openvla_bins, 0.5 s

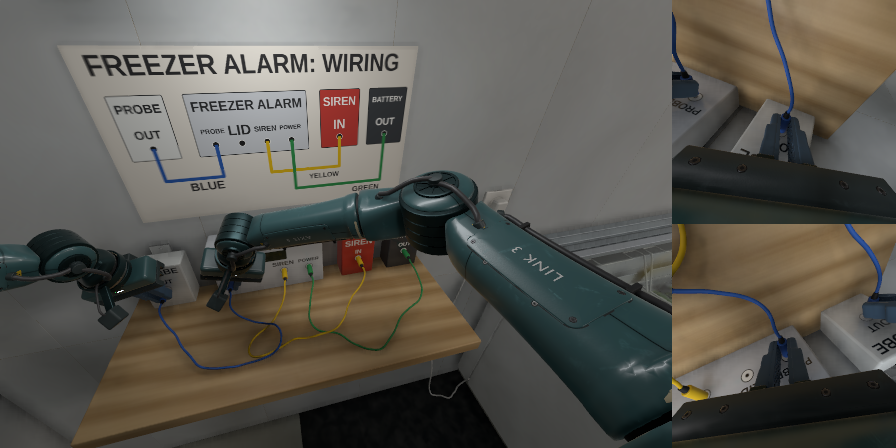R -232 133 581, -36 54 76, -93 -13 -35, 11. L -368 150 555, 11 50 86, -95 31 -7, 11. Base. Camera 496, 0 -83 -55

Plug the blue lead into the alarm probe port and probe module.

127 123 135 128 128 128 1 126 123 135 128 128 128 0 128 128 128
